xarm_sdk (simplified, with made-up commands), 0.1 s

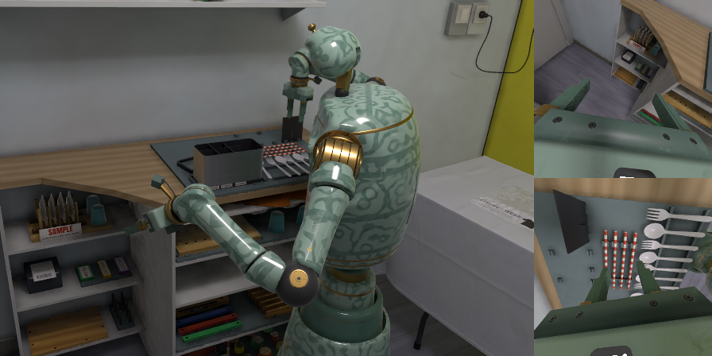R 248 -488 157, 1 0 -100, -81 58 0, 47. L 534 298 93, 71 -41 -57, -49 -87 1, 110. Base. Camera 103 1429 782, 11 -90 -42, -99 -15 7
right.set_servo_cartesian([247.8, -488.3, 156.8, -179.7, 0.4, -125.6])
right.set_gripper_position(359)
left.set_servo_cartesian([534.4, 298.3, 92.6, 179.1, -55.5, -28.9])
left.set_gripper_position(850)
base.move(0.0, 0.0, 0.0)

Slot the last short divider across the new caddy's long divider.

right.set_servo_cartesian([223.0, -526.6, 154.5, -179.8, 0.4, -134.6])
left.set_servo_cartesian([534.7, 298.5, 92.4, 179.2, -55.5, -28.9])
